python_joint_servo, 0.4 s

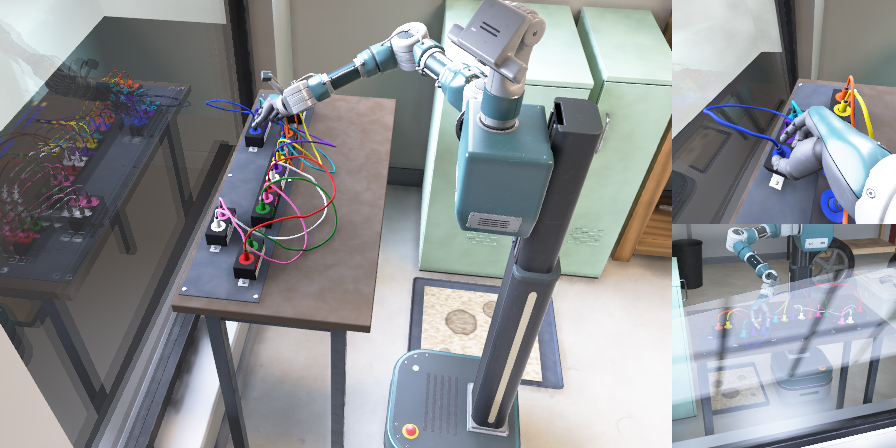R joints 85 61 -106 85 34 -57 152, 675 -420 78, 67 15 -73, 11 -99 -10, 13, tips 15 28 124, 15 67 125, 6 44 75, -10 40 66, -21 39 62. Torso joints 697. Base. Camera 196 1061 1120, 12 -72 -69, -99 -16 0
arm.servo_j([1.485, 1.057, -1.857, 1.489, 0.596, -0.997, 2.658])
arm.gripper.move(0.013)
arm.move_thumb(0.015, 0.028, 0.124)
arm.move_index(0.015, 0.067, 0.125)
arm.move_middle(0.006, 0.044, 0.075)
arm.move_ring(-0.010, 0.040, 0.066)
arm.move_little(-0.021, 0.039, 0.062)
torso.move(0.697)
base.move(0.000, 0.000, 0.000)

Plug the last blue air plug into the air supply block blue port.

arm.servo_j([1.552, 0.984, -1.872, 1.417, 0.735, -1.134, 2.408])
arm.move_thumb(0.015, 0.027, 0.124)
arm.move_index(0.015, 0.069, 0.126)
arm.move_little(-0.021, 0.039, 0.063)
